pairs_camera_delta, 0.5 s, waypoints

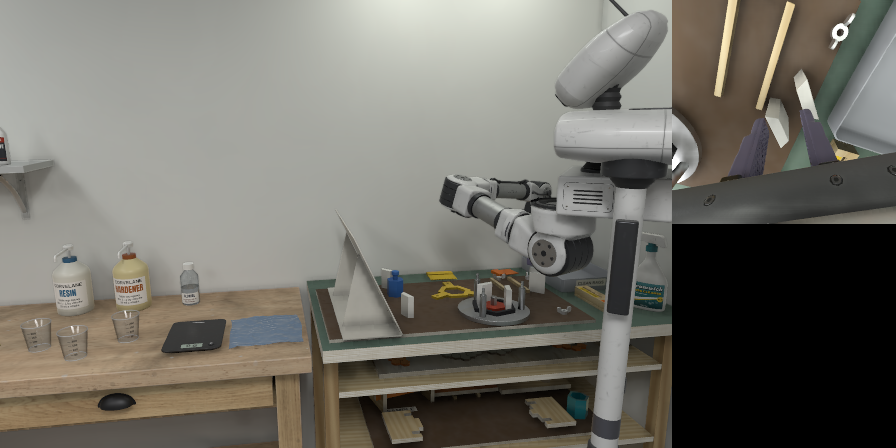R 641 117 1700, 2 98 19, 77 -14 62, 35. Base. Camera 1416, -3 -98 -21

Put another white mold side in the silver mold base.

position x=+17 y=+10 z=+27 rotation rx=+0.4 ry=-5.8 rz=-1.3 | base forward=+0 left=+0 turn_left=+0.0
